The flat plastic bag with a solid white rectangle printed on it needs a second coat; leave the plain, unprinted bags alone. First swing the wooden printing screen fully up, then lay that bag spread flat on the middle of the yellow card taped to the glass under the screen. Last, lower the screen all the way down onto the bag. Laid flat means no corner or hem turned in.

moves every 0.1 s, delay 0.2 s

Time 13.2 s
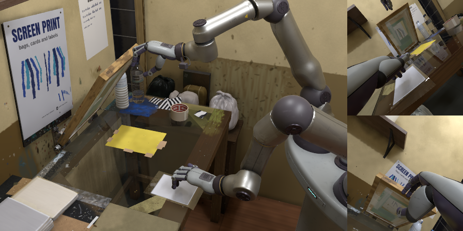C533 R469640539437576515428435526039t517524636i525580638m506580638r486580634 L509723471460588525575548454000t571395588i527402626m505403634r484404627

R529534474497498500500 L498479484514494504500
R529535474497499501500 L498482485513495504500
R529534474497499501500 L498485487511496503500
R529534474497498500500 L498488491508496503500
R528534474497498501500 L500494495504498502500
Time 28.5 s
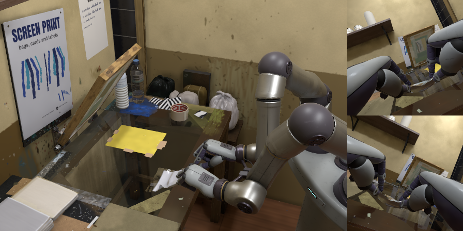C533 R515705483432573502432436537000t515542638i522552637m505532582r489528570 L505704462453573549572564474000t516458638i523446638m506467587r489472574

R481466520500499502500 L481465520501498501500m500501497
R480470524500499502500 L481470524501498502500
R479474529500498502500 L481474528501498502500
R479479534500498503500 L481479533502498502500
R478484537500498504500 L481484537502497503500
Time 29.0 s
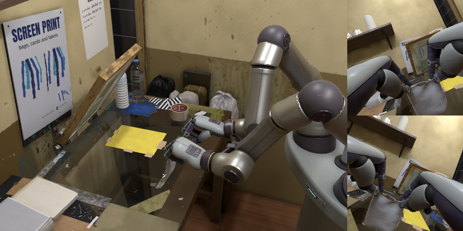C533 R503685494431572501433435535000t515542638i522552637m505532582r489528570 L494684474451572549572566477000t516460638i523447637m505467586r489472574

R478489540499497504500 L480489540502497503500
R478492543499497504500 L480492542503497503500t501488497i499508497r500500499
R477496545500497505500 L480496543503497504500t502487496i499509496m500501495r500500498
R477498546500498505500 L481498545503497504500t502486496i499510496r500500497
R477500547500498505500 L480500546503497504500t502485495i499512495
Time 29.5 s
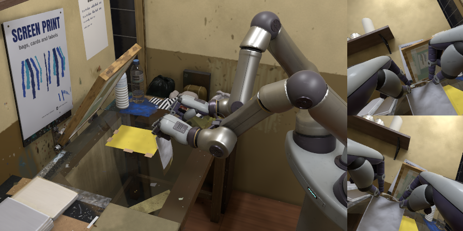C533 R493678514427568498435431532000t515542638i522552637m505532582r489528570 L484677493446567550570569483000t516460638i523447637m505467586r489472574

R478500546499497506500 L480501545503497504500t502483495i499514494m500501495
R477502546499497505500 L479502544503497504500m500501495
R476501542499498505500t503520493 L479501541503497504500t504483494i499513494m500501495
R475501539500499505500 L476499537503497504500t505481494
R474502535500499504500 L475502535502498503500
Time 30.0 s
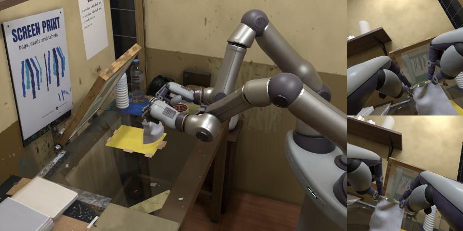C533 R479677541421560493440425529000t515542638i522552637m506532582r489528570 L471677520438560551566575491000t513460638i522451636m505467583r489472571

R473502530499499503500 L474503529502499503500
R474502526499499503500 L475503525502499503500
R476502520500500503500 L476503518
R480502514500500502500 L480502514501499502500m500501497
R483501510 L483502510
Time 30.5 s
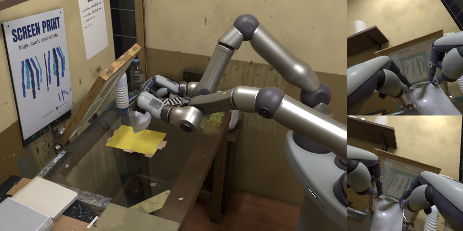C533 R464678559417555491445422528000t514542638i522551637m506532582r489528570 L457677537434555552562578495000t511457637i522452636m505467582r489472571

R486501507500500501500 L486502507
R490501504 L489501504
R494500503 L494501503t506486496i499508496r500500499
L497500501501500501500t506490498i500504498
R499500500500500501500 Lt506492498i500503499m500501499r500500501
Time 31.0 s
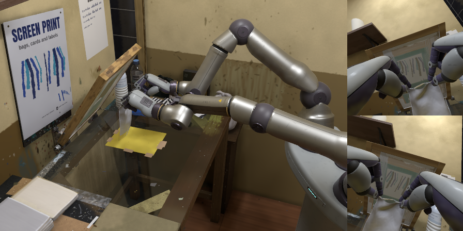C533 R457679563416554490446421528000t514542638i522551637m505532582r489528570 L449678542433554552561579496000t512457637i522452636m505467582r489472571

Lm500501500
Lr500500502
Lt505492498m500501501
hold
Lr500500501
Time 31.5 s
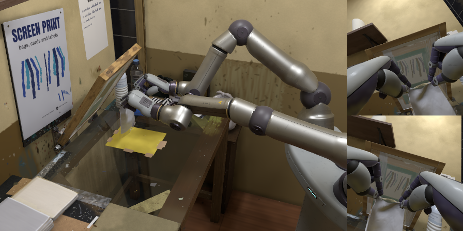C533 R456679564416553490447420528000t514542638i522551637m505532582r489528570 L449678542433553552560580497000t512457637i522450636m505467582r489472572

hold
hold
hold
hold
hold
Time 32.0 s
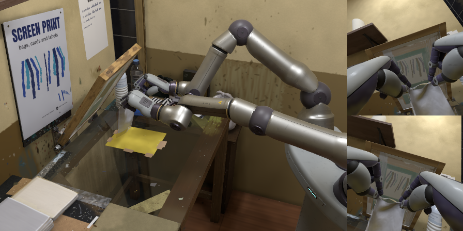C533 R456679564416553490447420528000t514542638i522551637m506532582r489528570 L449678542433553552560580497000t512457637i522450636m505467582r489472573

hold
hold
hold
hold
hold
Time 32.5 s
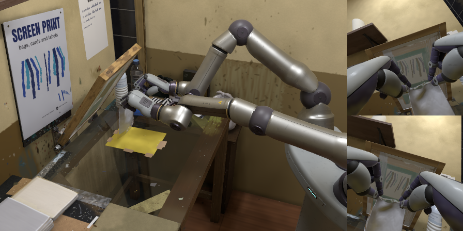C533 R456679564416553490447420528000t514542638i522551637m505532582r489528570 L449678542433553552560580497000t512457637i522450636m505467582r489472573

hold
hold
hold
hold
hold
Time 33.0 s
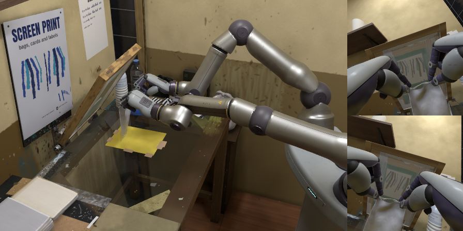C533 R456679564416553490447420528000t514542638i522551637m505532582r489528570 L449678542433553552560580497000t512457637i522450636m506467582r489472573

hold
hold
hold
hold
hold
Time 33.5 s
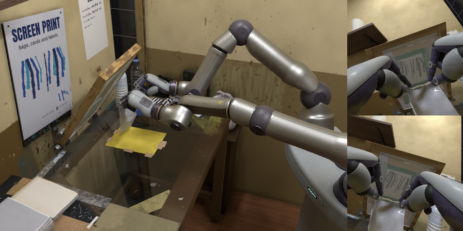C533 R456679564416553490447420528000t514542638i522551637m506532582r489528570 L449678542433553552560580497000t512457637i522450636m505467582r489472573

hold
hold
hold
hold
hold
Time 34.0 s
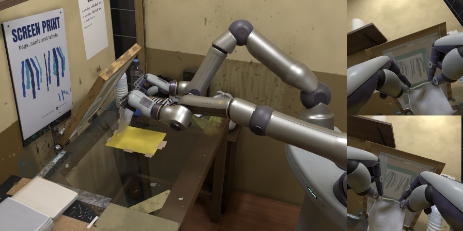C533 R456679564416553490447420528000t514542638i522551637m505532582r489528570 L449678542433553552560580497000t512457637i522450636m505467582r489472573

hold
hold
hold
hold
hold
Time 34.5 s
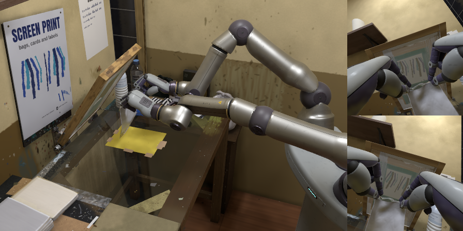C533 R456679564416553490447420528000t514542638i522552637m505532582r489528570 L449678542433553552560580497000t512457637i522450636m505467582r489472573

hold
hold
hold
hold
hold
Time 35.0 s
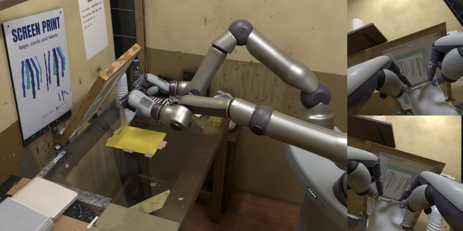C533 R456679564416553490447420528000t514542638i522552637m506532582r489528570 L449678542433553552560580497000t512457637i522450636m506467582r489472573

hold
hold
hold
hold
hold
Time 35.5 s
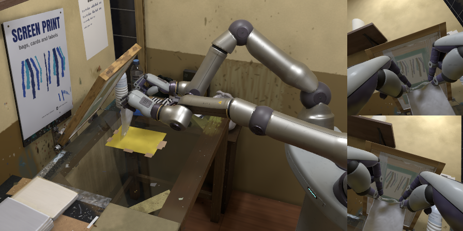C533 R456679564416553490447420528000t514542638i522552637m506532582r489528570 L449678542433553552560580497000t512457637i522450636m505467582r489472573

hold
hold
hold
hold
hold
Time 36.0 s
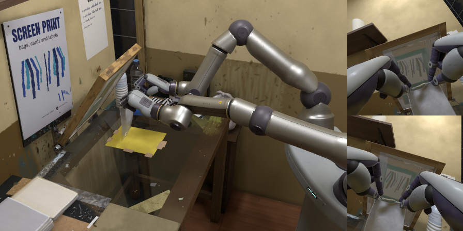C533 R456679564416553490447420528000t514542638i522551637m505532582r489528570 L449678542433553552560580497000t512457637i522450636m505467582r489472573

hold
hold
hold
hold
hold
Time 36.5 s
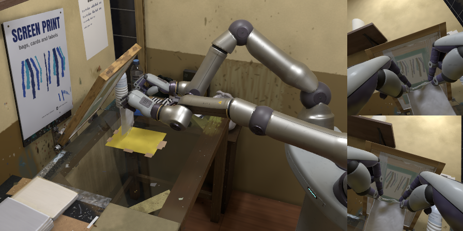C533 R456679564416553490447420528000t514542638i522551637m505532582r489528570 L449678542433553552560580497000t512457637i522450636m506467582r489472573

hold
hold
hold
hold
hold
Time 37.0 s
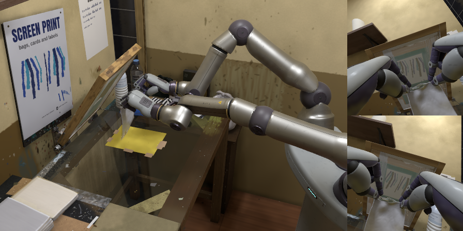C533 R456679564416553490447420528000t514542638i522552637m506532582r489528570 L449678542433553552560580497000t512457637i522450636m506467582r489472573

hold
hold
hold
hold
hold
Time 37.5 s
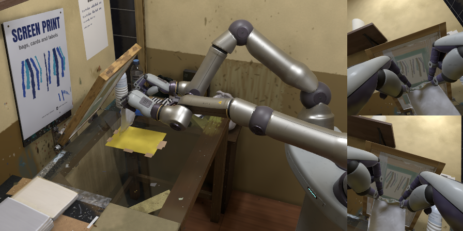C533 R456679564416553490447420528000t514542638i522552637m506532582r489528570 L449678542433553552560580497000t512457637i522450636m506467582r489472573

hold
hold
hold
hold
hold
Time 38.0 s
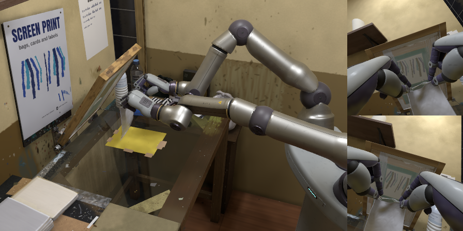C533 R456679564416553490447420528000t514542638i522552637m506532582r489528570 L449678542433553552560580497000t512457637i522450636m505467582r489472573

hold
hold
hold
hold
hold
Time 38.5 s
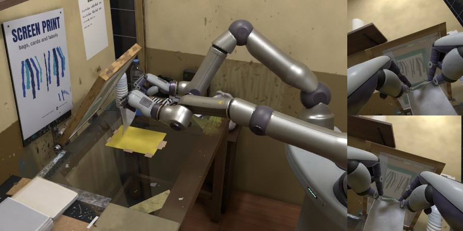C533 R456679564416553490447420528000t514542638i522551637m505532582r489528570 L449678542433553552560580497000t512457637i522450636m506467582r489472573

hold
hold
hold
hold
hold
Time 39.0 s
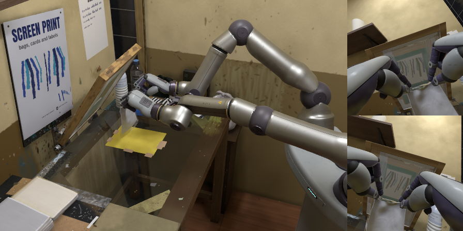C533 R456679564416553490447420528000t514542638i522552637m506532582r489528570 L449678542433553552560580497000t512457637i522450636m505467582r489472573

hold
hold
R508505496 L507503494
R516510491 L515508487
R523515488 L522512485
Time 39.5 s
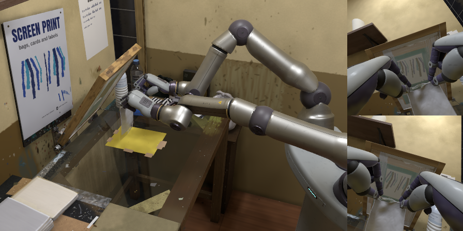C533 R456679564416553490447420528000t514542638i522552637m505532582r489528570 L449678542433553552560580497000t512457637i522450636m506467582r489472573

R526518488 L525518485t505490497i500506497
R529520488500501499500 L529519487499500499500t505488497i500508497m500501499r500500498
R529520490 L529520489t504487496i499509496m500501498
R528521492500500497500 L529522491498500497500t504486496i499511495m500501497
R526521493500499495500 L527522492497500495500t505485495i499513494m500501497r500500499
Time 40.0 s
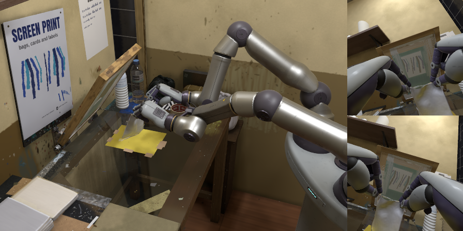C533 R470688557416554491446421528000t514542638i522552637m506532582r489528570 L463686534433553552561579497000t513457637i522449637m506467582r489472572

R525520494501500494500 L525521493496500495500t505484495m500501497
R521519495501500494500 L521519494496500495500i499513494
R518516495501500495500 L518517494496500496500m500501497
R515513497500500496500 L514512495497500497500
R508507498500500497500 L507509497
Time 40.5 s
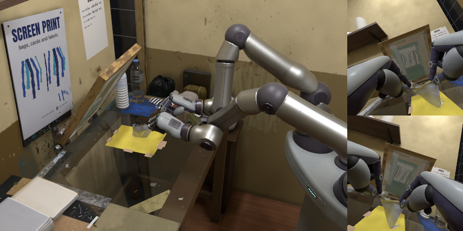C533 R484699553421561491439425528000t514543638i522552637m505532582r489528570 L477697531437560549566575492000t513457637i522449637m505467582r489472571

R502503500
hold
Lt505489497i499509496m500501497
Lt505488496i499510495
R500500501 Lt505486496i499511495
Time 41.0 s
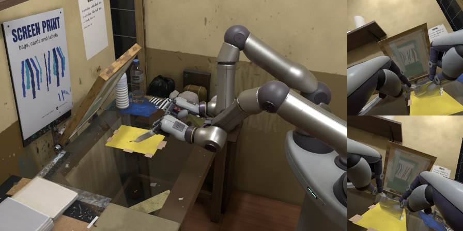C533 R487702552423563491437427527000t514543638i522551637m505532582r489528570 L480700530438563548568573491000t512456637i522450636m505467581r489472571

Lt505485495i499512494
Li499513494
Rt504519494
L500502499
hold
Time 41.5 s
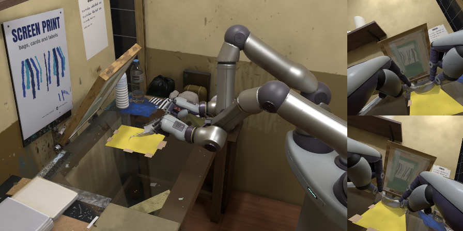C533 R487702552423564491437428527000t513543638i522551637m506532582r489528570 L480700530438563548568573491000t513456637i522448637m506467581r489472571

hold
L500500500500500500500
Lt504488496i499514494
Lt504492498i499510496
Lt503493498i499508497m500501499
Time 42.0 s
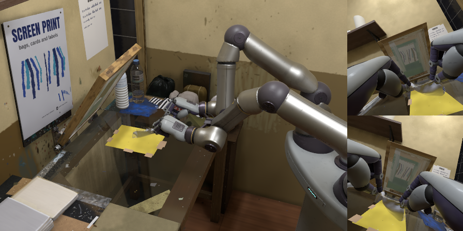C533 R487702552423564491437427527000t513543638i522551637m506532582r489528570 L480700530439563547568573491000t513455637i523446638m505467581r489472571

Lt504493498m500501500r500499501
Lt504492498i499509497m500501501
Lr500500502
Lt503490497i499511496m500501500r500500499
Lt504488496i499512495m500501498
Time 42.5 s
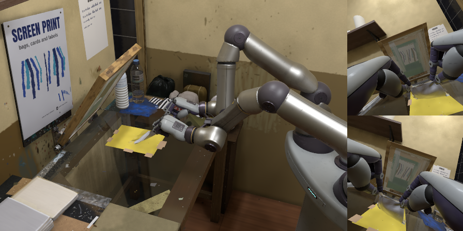C533 R487702552423564491437427527000t513543638i522551637m506532582r489528570 L480700530439563547568573491000t514457637i523446638m506467582r489471572

Lt503489497i499510496
Lt503490497i499509496
Lm500501499
Lt503491498i499508497
Lm500501500r500500501
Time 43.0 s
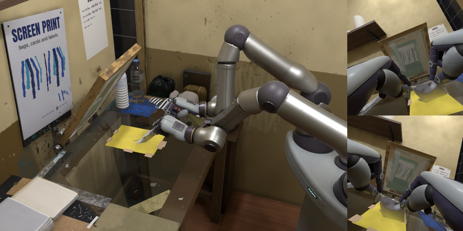C533 R487702552423564491437427527000t513543638i522551637m506532582r489528570 L480700530439563547568573491000t514457637i523446638m505467582r489472571

Lm500500501
Lr500500502
Lt503490497i499509496
Lt503491497i499508497
Lt503490497i499509496
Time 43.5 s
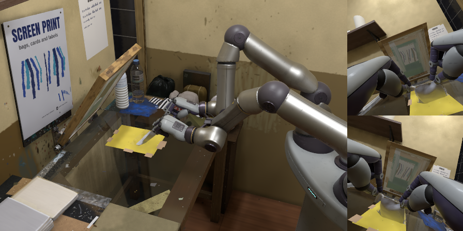C533 R487702552423564491437427527000t513543638i522551637m505532582r489528570 L480700530439563547568573491000t514458638i523447638m505467582r489472572

Lt503489497i499511496m500501500r500500499
Lt502491498i499509497
hold
Lt503490497
Li499509496
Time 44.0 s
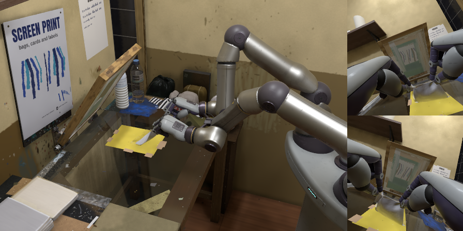C533 R487702552423563491437427527000t513543638i522551637m506532582r489528570 L480700530439563548568573491000t514458638i523447638m505467582r489472572

Lt503488496i499510496m500501499r500500499
Lt503490497i499508497
hold
Lt502490497i499509496
Lt503488496i499511495m500500498
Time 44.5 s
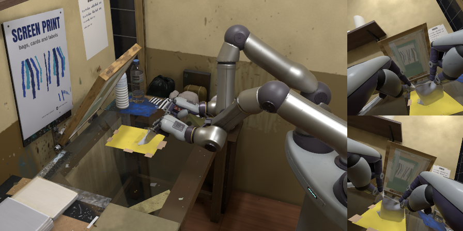C533 R487702552423563491437427527000t513543638i522551637m506532582r489528570 L480700530439563548568573491000t514458637i523447637m505468582r489472572

Lt503489497i499508497
Lm500500499
Lt503490497i500508497m500501499
Lt503488497i499510496m500501498r500500499
Lt503487496i499511495
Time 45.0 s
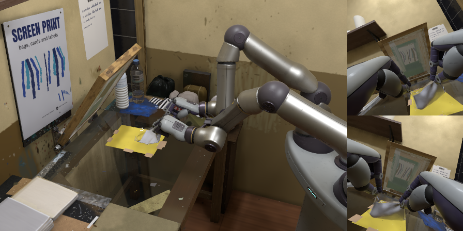C533 R487702552423564491437427527000t513543638i522551637m505532582r489528570 L480700530439563547568573491000t514457637i522449637m505467582r489472571

Lt502496499i500497501m500501500r500500501
Lt502498499i500496501m500499507r500500507
Lt503492498i500502499m500499509r500499510
Lt502494499i500503499m500499507r500499506
Lt501494499
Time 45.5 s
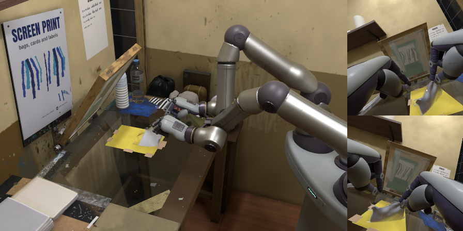C533 R487702552423564491437427527000t513543638i522551637m506532582r489528570 L480700530439563547568573491000t516457637i523445638m506467583r489472575

Lt501495498m500500504r500500499
Lt501496498i500502499m500500505r500501500
Lm500499506r500500502
Li500503499m500499506
Lm500499505r500500501
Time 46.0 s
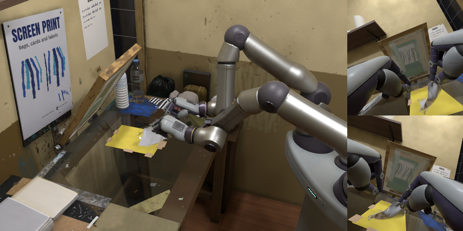C533 R487702552423564491437427527000t513543638i522551637m506532582r489528570 L480700530439563547568573491000t516456637i523445638m506467585r489471579

Lt500496499i500503499m500500504r500500499
Lm500500503r500500498
hold
Li500502499
Lt500496498
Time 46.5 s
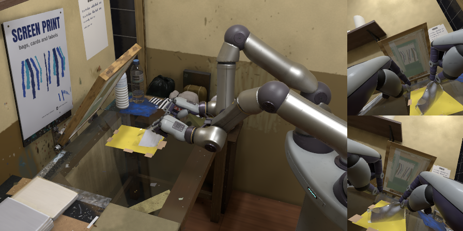C533 R487702552423564491437427527000t513543638i522551637m506532582r489528570 L480700530439563547568573491000t516456637i523445638m505467586r489471579

hold
hold
Li500502499
Lt500497499
hold
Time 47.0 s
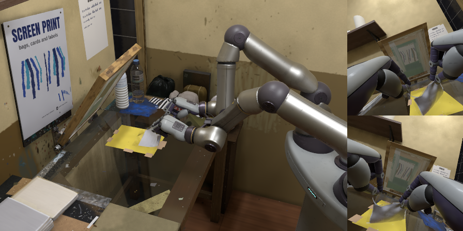C533 R487702552423564491437427527000t513543638i522551637m506532582r489528570 L480700530439563547568573491000t516456636i523445638m505468585r489471579

hold
hold
Li500502500
hold
hold
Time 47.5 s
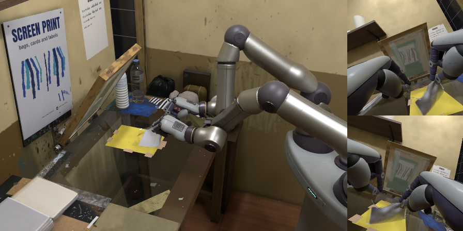C533 R487702552423564491437427527000t513543638i522551637m505532582r489528570 L480700530439563547568573491000t516456636i523445638m505468585r489471579

hold
Li500501499
Lt500498499i500501499
hold
hold
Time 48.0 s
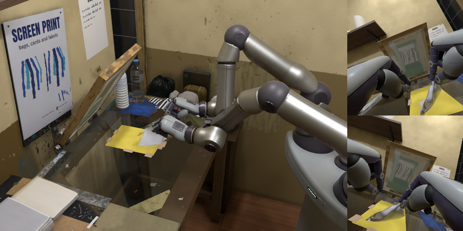C533 R487702552423564491437427527000t513543638i522551637m505532582r489528570 L480700530439563547568573491000t516456636i523445638m505468585r489471579

hold
hold
hold
hold
hold
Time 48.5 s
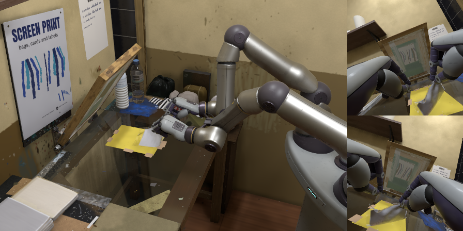C533 R487702552423564491437427527000t513543638i522551637m506532582r489528570 L480700530439563547568573491000t516456636i523444638m506468585r489471579

hold
hold
hold
hold
hold
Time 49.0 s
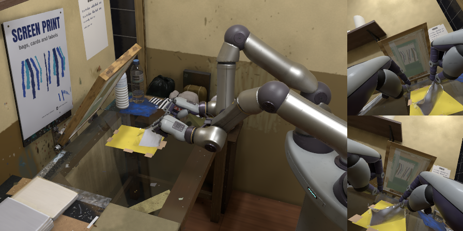C533 R487702552423564491437427527000t513543638i522551637m505532582r489528570 L480700530439563547568573491000t516456636i523444638m505468585r489471579

hold
Lt499498499
hold
hold
hold
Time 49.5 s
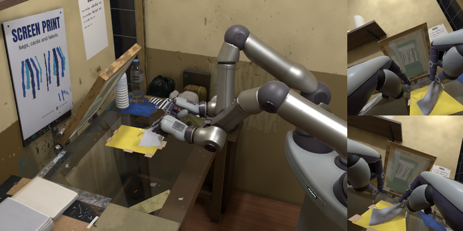C533 R487702552423564491437427527000t513543638i522551637m505533582r489528570 L480700530439563547568573491000t516456636i523444638m506468585r489471579

hold
hold
hold
hold
hold
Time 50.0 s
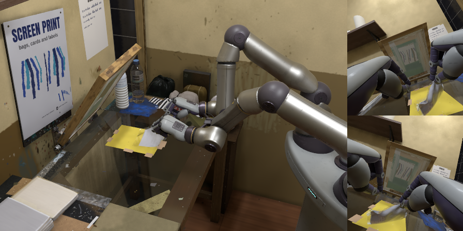C533 R487702552423564491437427527000t513543638i522551637m505533582r489528570 L480700530439563547568573491000t516456636i523444638m505468585r489471579

hold
R506503500500501500500 L504494494t499500499i500499500
R512507501500502499500 L508488488t499508500i501490502m500500506r500500504
R516510500500502498500 L512482483t499517501i502481502m500500508r500499508
R518512501501502497500 L515481479499501499500t498519501i502480501m500496512r500498509
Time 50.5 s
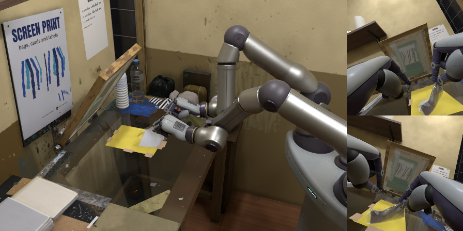C533 R489703552423564492437428528000t513543638i522551637m506533582r489528570 L481698528439563547568573491000t516456636i523443638m506468585r489471579

R519513501501503497500 L520483474497501498500i501488499
R518515501500504497500 L524487471496502498500m500496506
R515515501500504496500 L527493469494504497500t500501500i500500499
R514516501500504496500 L529498466492504495500
R513515501500503497500 L531501466492505495500t501499500i500501500
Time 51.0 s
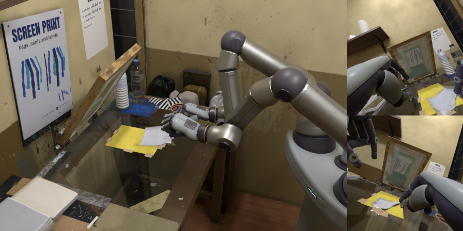C533 R499710553427568497435431531000t513543638i522551637m506533582r489528570 L492690514441567546569571486015t515475636i525423639m506464598r489469588

R512515501500503498500 L531503465492505495500t501499500
R510513501 L530503467491505495500t501499500
R508511500501502500500 L528503469492505495500
R506509500501502500500 L524502474493504496500
R504507500500502500500 L518502481495503497500t501499501i500501500
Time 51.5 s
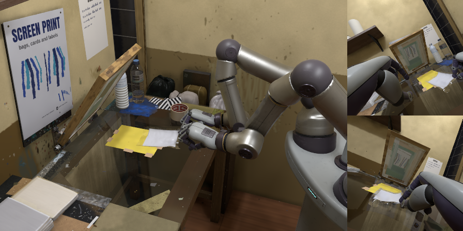C533 R505718554429571500434434535000t513543638i522551637m505533582r489528570 L509691496451578539573561469014t516474636i525424638m506463599r489469588

R502504500 L510502490
L503501496499500499500t500499500
R500500500 L500500500
hold
hold
